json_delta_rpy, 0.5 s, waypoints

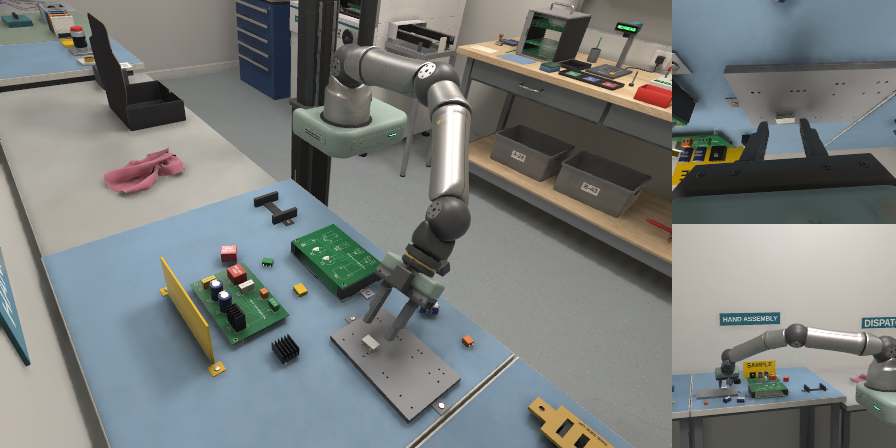R 674 -442 899, 5 -64 -77, 100 8 1, 41. Base. Camera 989 -850 1485, -60 54 -59, 62 78 7

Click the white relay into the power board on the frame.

{"arm": {"position": {"x": 1.9, "y": -13.0, "z": -19.3}, "rotation": {"roll": 0.4, "pitch": -0.4, "yaw": 0.5}}, "base": {"forward": -0.1, "left": 0.0, "turn_left": 0.0}}
